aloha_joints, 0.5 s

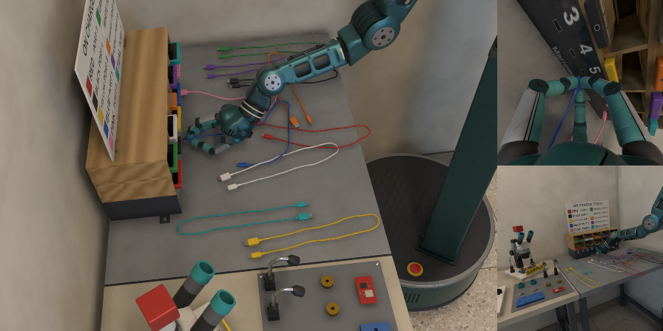R joints -46 20 58 32 -37 34, 503 423 46, 81 42 -41, 59 -59 55, 10, tips 0 -13 149, 7 4 152, -16 9 156. Torso joints 704. Base. Camera -121 1105 1058, 35 -51 -78, -86 -50 -6
[-0.797, 0.345, 1.014, 0.556, -0.647, 0.591, 0.07, 0.000, -0.013, 0.149, 0.007, 0.004, 0.152, -0.016, 0.009, 0.156, 0.704, 0.000, 0.000, 0.000]

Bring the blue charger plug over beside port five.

[-0.944, 0.455, 0.835, -0.079, -0.552, 1.207, 0.00, 0.000, -0.006, 0.146, 0.007, 0.004, 0.152, -0.003, 0.002, 0.150, 0.704, 0.000, 0.000, 0.000]
